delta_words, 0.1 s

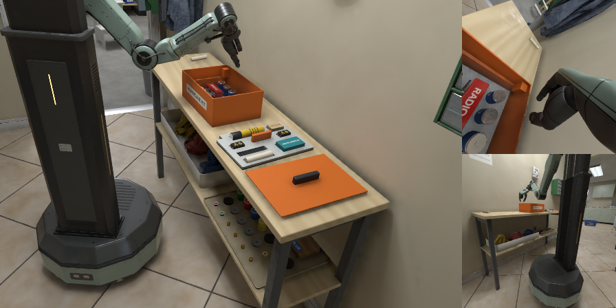R 53 515 1507, 41 91 8, -20 0 98, 18, tips 19 30 148, 20 83 150, 8 52 89, -13 48 80. Base. Camera 1471, 3 55 83, 100 -6 0

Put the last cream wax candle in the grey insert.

R left 1 tipaway 0 close 1t500500500i500500500m500500500r500500499 B540502560
